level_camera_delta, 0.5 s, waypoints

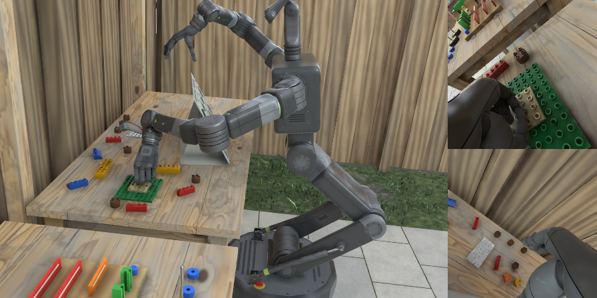R -158 370 1869, 0 100 0, -99 0 10, 96, tips 15 -12 123, 21 106 124, 4 106 125, -13 107 122, -28 104 102. L -238 712 1367, -1 100 0, 9 0 100, 0, tips 18 -40 106, 20 -51 107, 6 -44 74, -10 -40 66, -22 -39 59. Base. Camera 724, 2 38 92, 100 -6 0

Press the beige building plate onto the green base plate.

R500499499500500500500 L501492461500500499501t501492496i501507497m500500497r500500497l501500498 B500500500
